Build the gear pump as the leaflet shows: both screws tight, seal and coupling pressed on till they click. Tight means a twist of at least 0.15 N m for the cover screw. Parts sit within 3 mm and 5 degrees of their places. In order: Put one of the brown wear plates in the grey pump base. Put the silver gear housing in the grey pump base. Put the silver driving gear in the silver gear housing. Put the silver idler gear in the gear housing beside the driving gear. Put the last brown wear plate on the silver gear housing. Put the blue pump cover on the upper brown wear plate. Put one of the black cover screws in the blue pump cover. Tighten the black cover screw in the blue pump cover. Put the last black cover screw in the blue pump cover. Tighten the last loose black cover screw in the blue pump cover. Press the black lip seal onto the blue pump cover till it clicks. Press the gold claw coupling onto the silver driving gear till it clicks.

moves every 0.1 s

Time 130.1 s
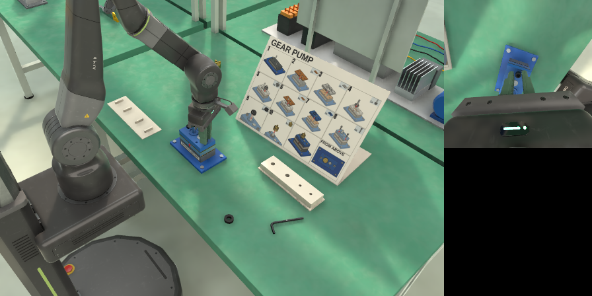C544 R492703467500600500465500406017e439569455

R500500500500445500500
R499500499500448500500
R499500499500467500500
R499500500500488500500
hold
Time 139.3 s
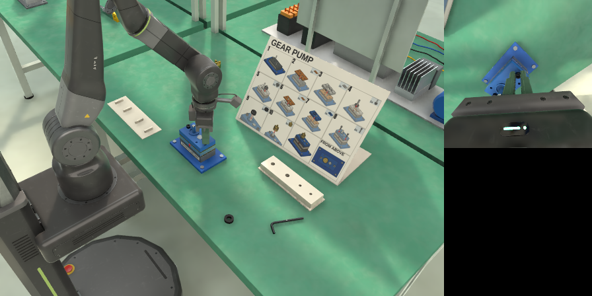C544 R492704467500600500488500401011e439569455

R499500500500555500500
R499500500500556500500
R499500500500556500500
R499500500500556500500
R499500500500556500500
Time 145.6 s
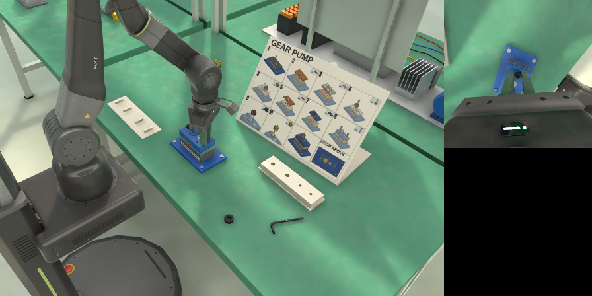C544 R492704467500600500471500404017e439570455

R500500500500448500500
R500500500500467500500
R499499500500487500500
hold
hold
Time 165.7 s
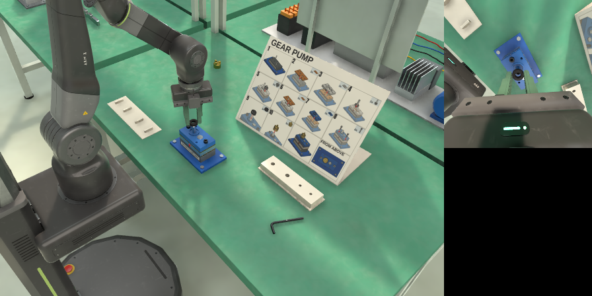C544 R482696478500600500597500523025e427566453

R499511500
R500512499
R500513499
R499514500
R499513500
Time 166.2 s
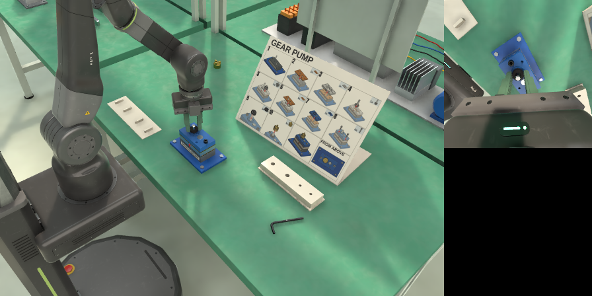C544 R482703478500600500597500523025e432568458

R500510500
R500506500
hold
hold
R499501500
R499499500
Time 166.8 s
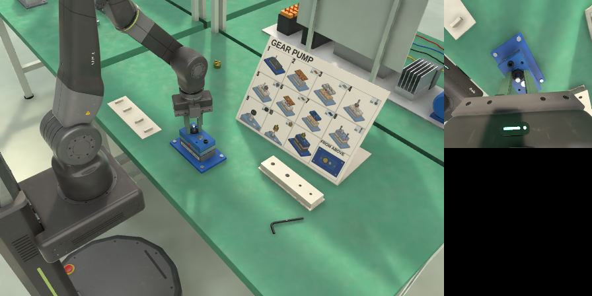C544 R482704478500600500597500523025e434569459

hold
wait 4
R499500500500500500514
R499500500500500500508
hold
hold
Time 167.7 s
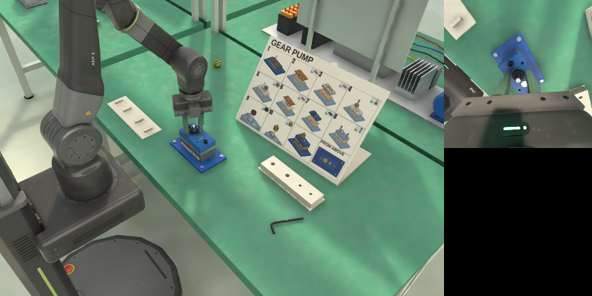C544 R482704478500600500597500523033e434569459

hold
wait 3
R500492500
R500483501500500500517
R500477504
R501476512
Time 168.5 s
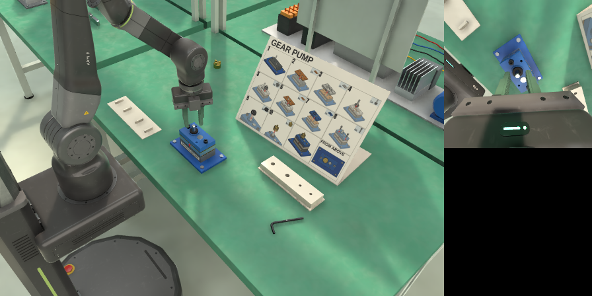C544 R482697479500600500597500523033e429567456

R504482531
R507490550
R509499562
R509504565
R509507565
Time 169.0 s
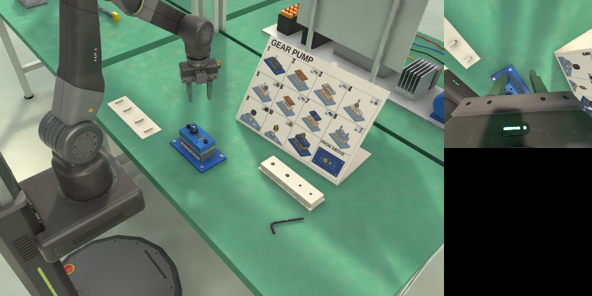C544 R486694508500600499597500523050e432570466

R509508565
R510508565
R510508565
R509508564
R509508564
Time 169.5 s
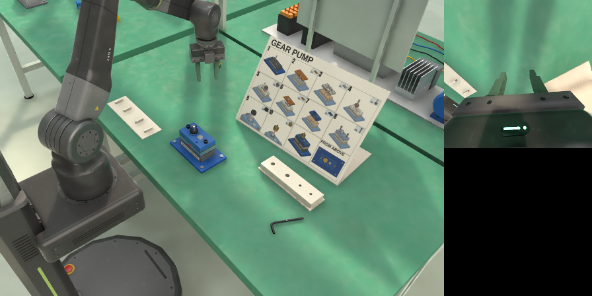C544 R491699543500600499597500523050e440582488

R509508564
R509508565
R510508565
R510509564
R510511563
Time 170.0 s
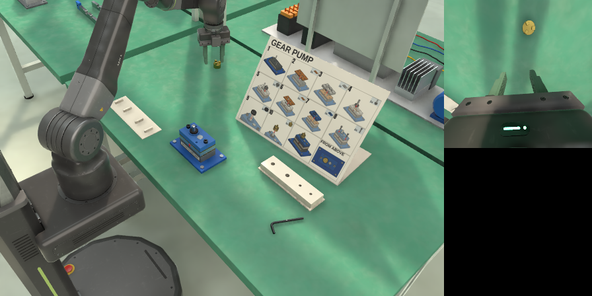C544 R496704578500600499597500523050e445601510

R509513560
R507517549
R505518535
R504514518
R502509507
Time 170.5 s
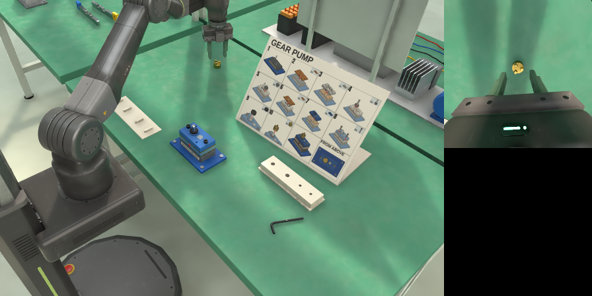C544 R499712598500600499597500523050e448624525

R501504501
R500502499
R500500499
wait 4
R500498498
R500498497
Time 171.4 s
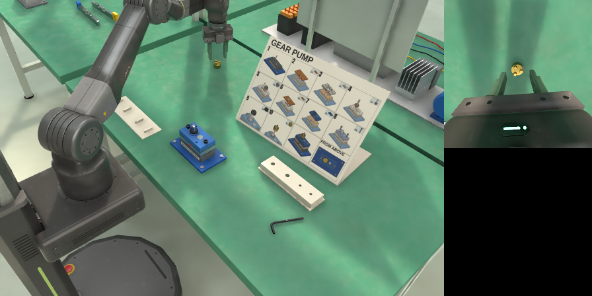C544 R499713598500600500597500523050e448625526

hold
hold
hold
R499505499
R498511500
R498517499
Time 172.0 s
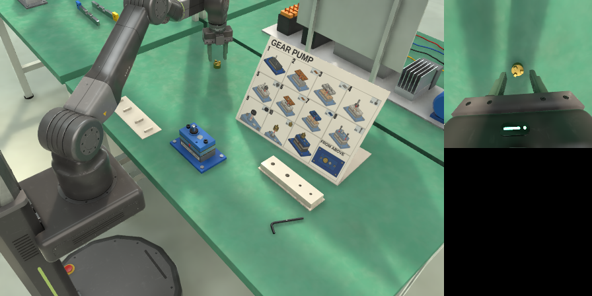C544 R499715598500600500597500523050e448626526

R499518499
R500515499
R500510499
R500505499
hold
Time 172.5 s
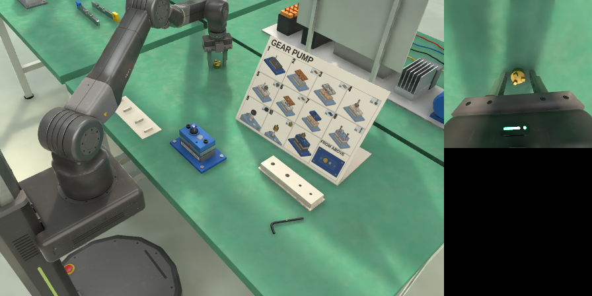C544 R499723598500600500597500523050e449629528

hold
R500498498500500500468
hold
hold
hold
hold
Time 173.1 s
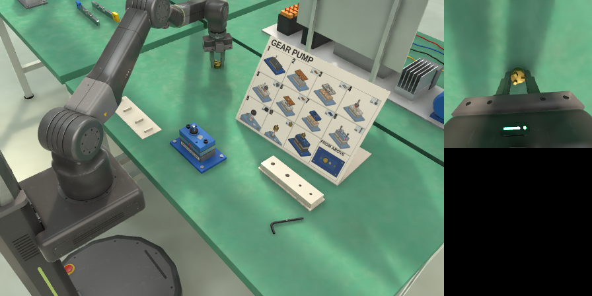C544 R499722598500600500597500523029e449629528

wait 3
R499491497500499500500
R498482491500497500500
R496474473500492500500
R494472454500489500500
R492474441500486500500
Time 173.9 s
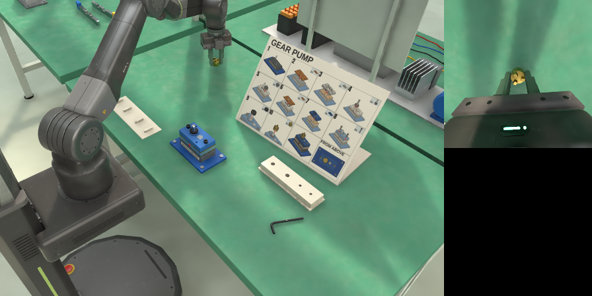C544 R497714588500600500594500533029e447615520

R491479435500484500500
R490483433500483500500
R490484432499482500500
R490484432499482500500
R491484433499481501500
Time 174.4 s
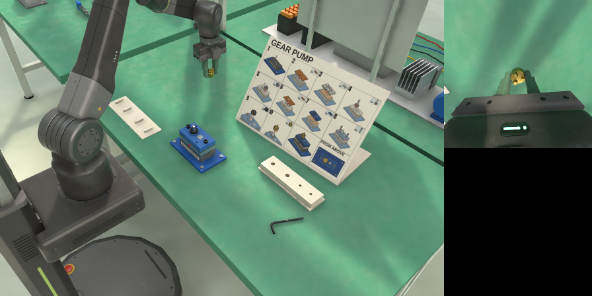C544 R493704553501600500579499561029e442589498

R491484433499481501500
R491485433499481500500
R490485432499481500500
R490485432499481500500
R490485433500482500500
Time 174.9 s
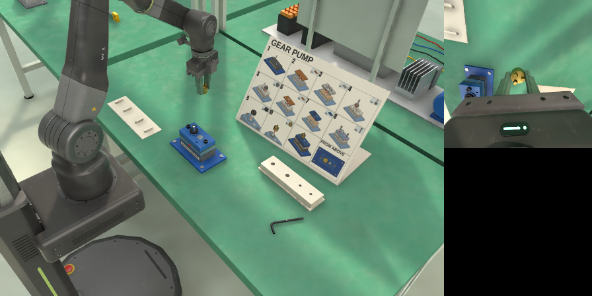C544 R488697518500600500554500584029e436574475

R491485433500483500500
R491487433499483500500
R491491435499484500500
R492499445499487500500
R494506458499491500500
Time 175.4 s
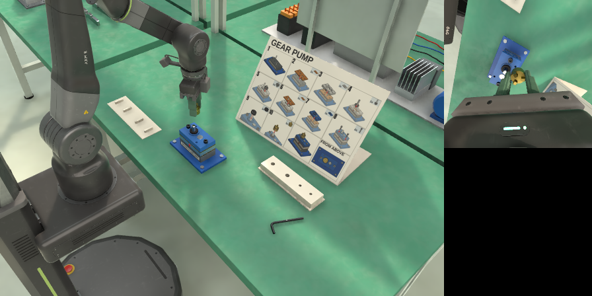C544 R483692484501600501527499596029e426566454

R497509476499495500500
R499508491499497500500
R500505498
R500502500
hold
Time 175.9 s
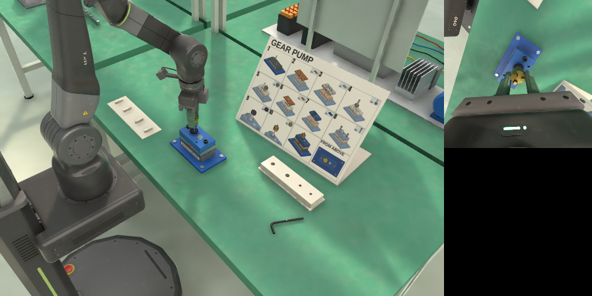C544 R482695478500600500522500598029e427566453

R500500500
hold
hold
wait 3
R499500501
hold
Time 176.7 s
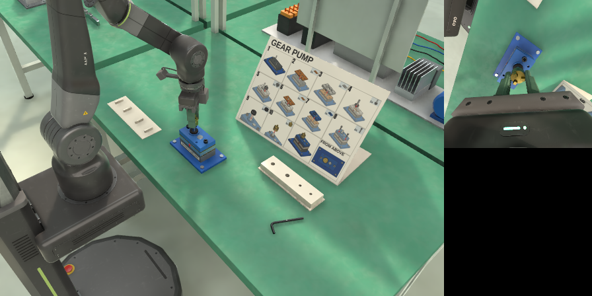C544 R482696478500600500522500598029e428566454

hold
hold
R500502499500499500500
R500506499500497500500
R500508499
R500509500
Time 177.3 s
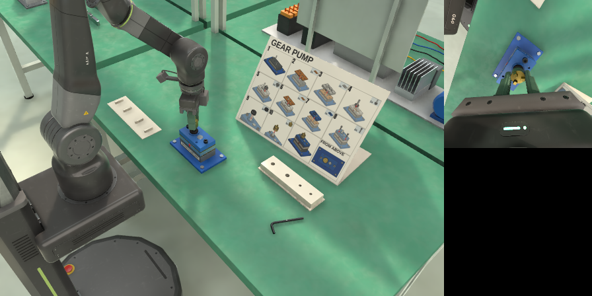C544 R482698478500600500519500598029e429567455

R500509500
R500510500
R500511500
R500512500
hold
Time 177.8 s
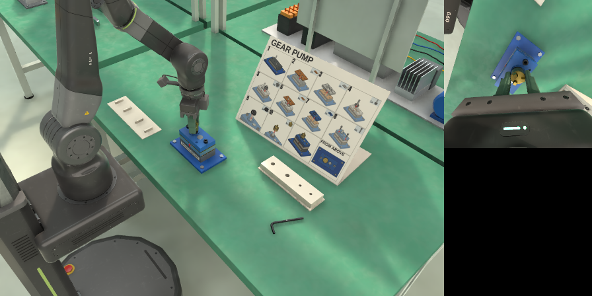C544 R482702478500600500519500598030e432568458

hold
R499506500
hold
hold
R500501500
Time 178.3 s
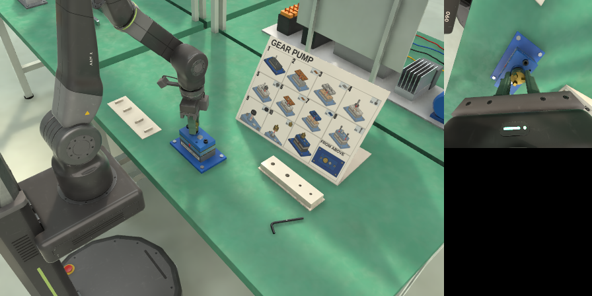C544 R482702478501600500519500598029e432568458

R499497500
R499496500
hold
R499497499
R500498500
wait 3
R499498500500500500519
hold
hold
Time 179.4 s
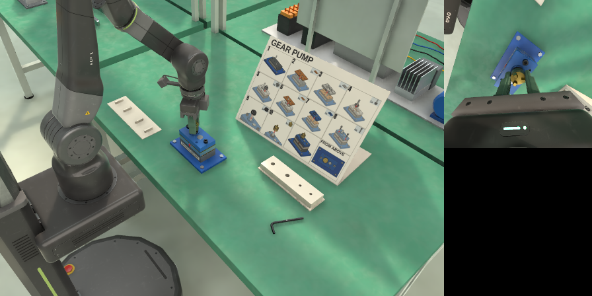C544 R483702478500600500519500598029e432568458

hold
hold
hold
R500497499
R499492499
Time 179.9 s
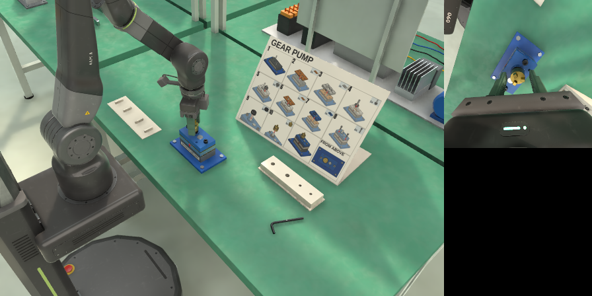C544 R483701478500600500519500598048e432568457

R498487499
R498483500
R499484500
R499488500
R500494500
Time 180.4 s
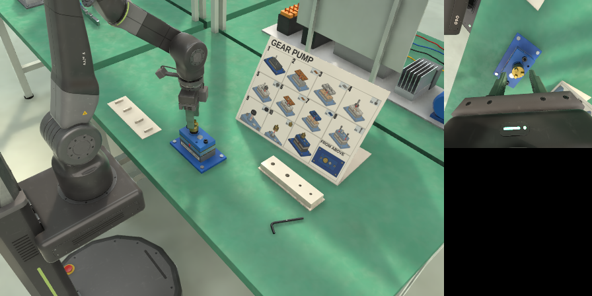C544 R482694478500600500519500598048e426566452

R500497500
hold
R499500500
R499500500500500500460
R499500500500500500460
R500500500500500500460
hold
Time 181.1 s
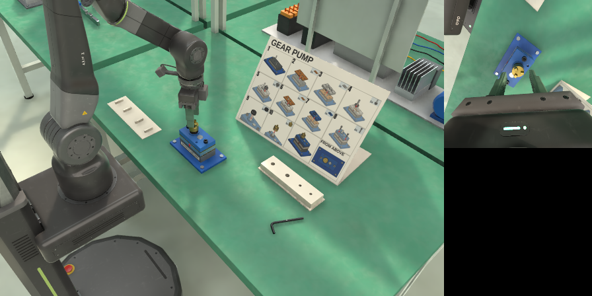C544 R482693478500600500519500598048e426566452

hold
R499499499500500500473
hold
hold
R500500500
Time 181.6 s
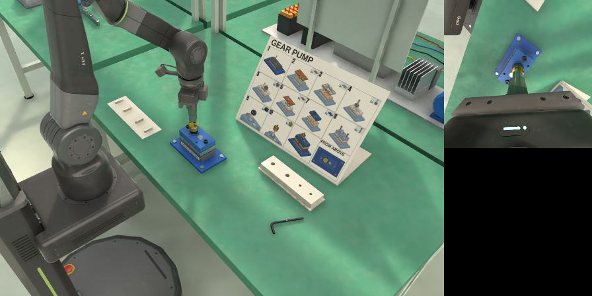C544 R482693478500600500519500598000e426566452

hold
R500502500
R499504500
R499507500
R500507500
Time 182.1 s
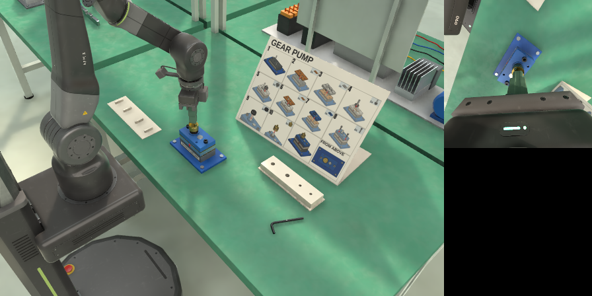C544 R482695478500600500519500598000e427566453

R500507500
R500510500
R500511500
hold
hold
R500505500
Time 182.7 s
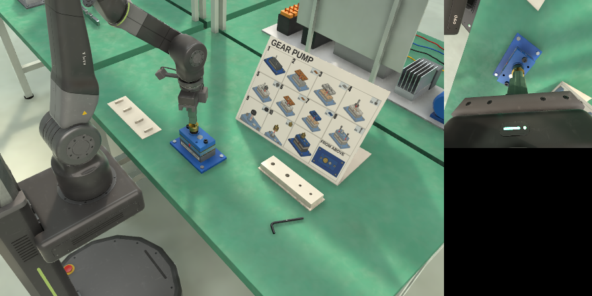C544 R482695478500600500519500598000e427566454

R500500500
R500496500
R500493500500500500540
R500494499500500500540
R500497499500500500540
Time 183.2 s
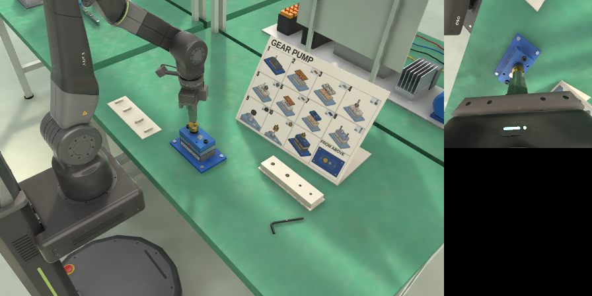C544 R482693478500600500519500598000e426566452

R500499500500500500540
R499500500500500500540
R499500500500500500521
hold
hold
R500501500
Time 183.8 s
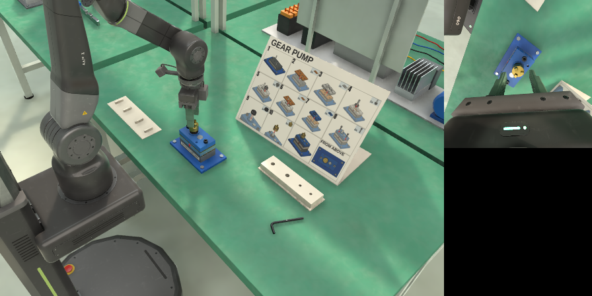C544 R482693478500600500519501598048e426566452

R500505500
R500510499
R499514499
R499516500
R500513500
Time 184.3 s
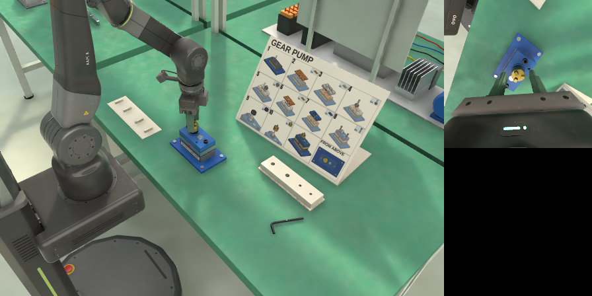C544 R482699478500600499519501598048e430567456

R500508500
hold
hold
R499499500501500499470
hold
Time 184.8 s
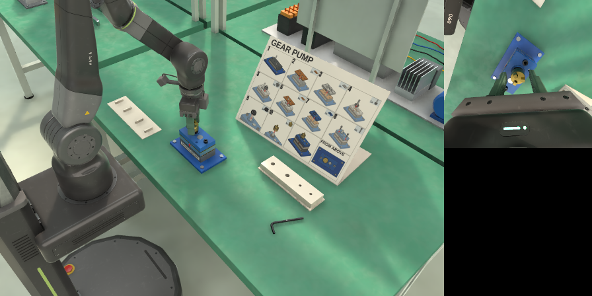C544 R482701478500600500519500598048e431568457

R500500499500500500500
hold
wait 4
R499498500
R499497500
hold
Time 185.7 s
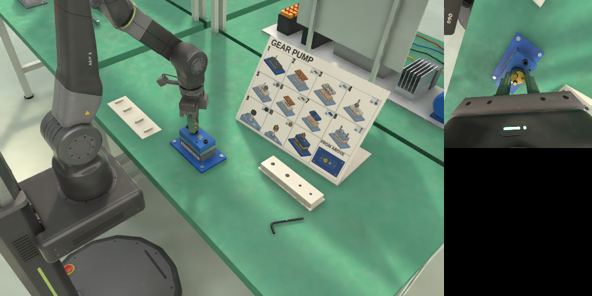C544 R482701478500600500519500598029e431568457

hold
R499498500
R499499500
hold
hold
R499499500500500500519
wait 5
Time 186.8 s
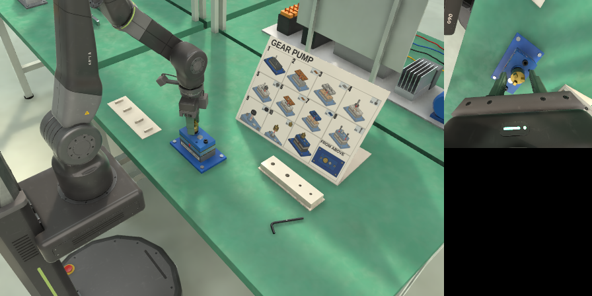C544 R482701478500600500519500598048e431568457

R500496499500500500540
R500489499500500500540
R499476499500500500540
R497460499500500500522
R491450495
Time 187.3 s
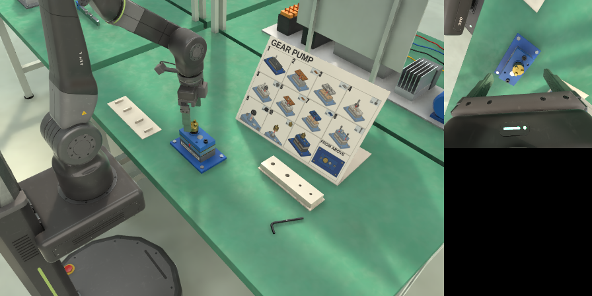C544 R481688478500600500519500598110e424565450

R482447490
R477453488
R476465487
R481479490
R488489493
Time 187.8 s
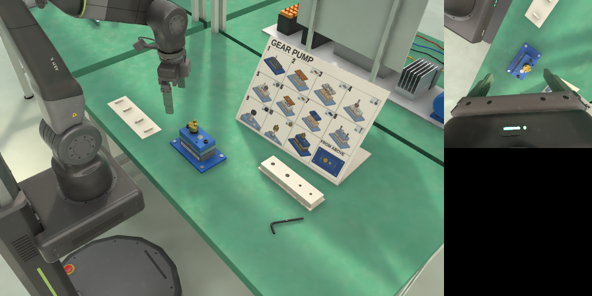C544 R471669472501600500519500598110e403563432

R494495497
R498498499
hold
hold
hold
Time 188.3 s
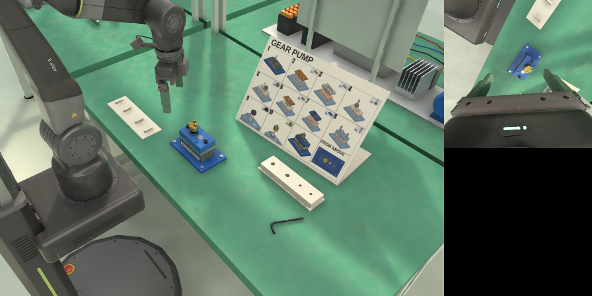C544 R470668471500600500519500598110e401564431

hold
hold
hold
hold
hold
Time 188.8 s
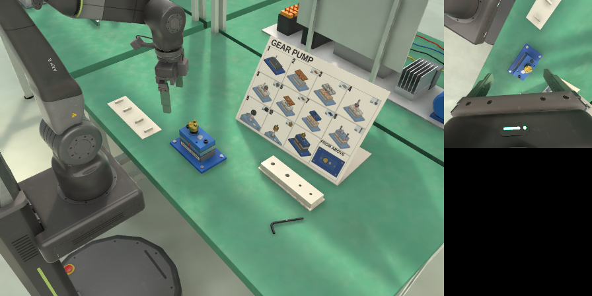C544 R470668471500600500519500598110e401564431

done
